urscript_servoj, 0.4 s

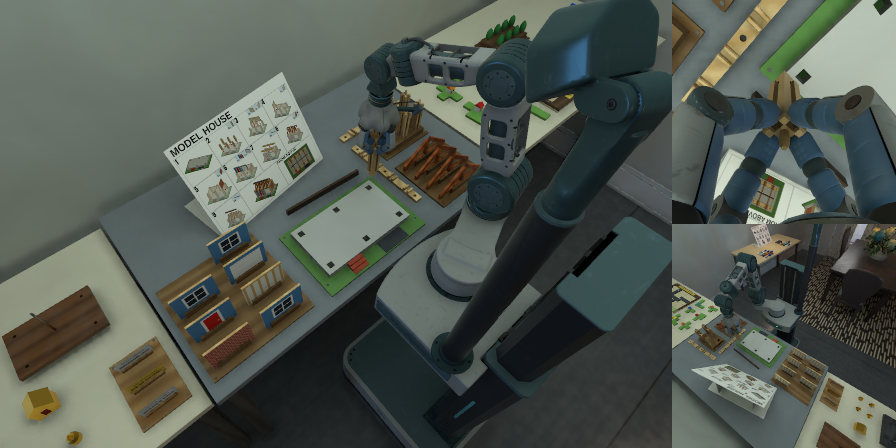R joints 68 -80 7 110 1 63 -80, 457 -90 982, 1 -1 -100, -1 100 -1, 18, tips 0 -18 157, 18 0 157, 0 19 157, -18 0 157. Torso joints 573. Base. Camera -113 533 1819, 43 -36 -82, -64 -76 0
servoj([1.1908, -1.3914, 0.1242, 1.9131, 0.0209, 1.0991, -1.3952])
rq_move(227)
set_thumb([0.000, -0.018, 0.157])
set_index([0.018, 0.000, 0.157])
set_middle([0.000, 0.019, 0.157])
set_ring([-0.018, 0.000, 0.157])
set_torso([0.573])
set_base([0.000, 0.000, 0.0000])

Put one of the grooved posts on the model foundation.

servoj([1.0829, -1.5777, 0.0195, 2.0468, 0.0051, 1.0764, -1.0885])
rq_move(251)
set_thumb([0.000, -0.009, 0.152])
set_index([0.005, 0.000, 0.150])
set_middle([0.000, 0.004, 0.149])
set_ring([-0.004, 0.000, 0.149])
set_base([0.000, 0.000, -0.0003])
